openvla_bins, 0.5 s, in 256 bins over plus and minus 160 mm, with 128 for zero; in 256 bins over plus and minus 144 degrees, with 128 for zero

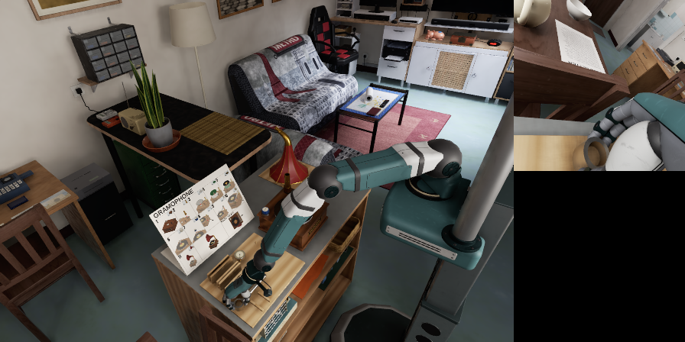R -67 490 1153, 8 80 60, -98 16 -8, 30, tips 15 23 124, 24 68 125, 7 68 125. Base. Camera 1107, -7 -79 -60

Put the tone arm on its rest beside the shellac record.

129 89 114 128 129 129 40 128 130 127 128 127 128 127 127 128 128 128 128
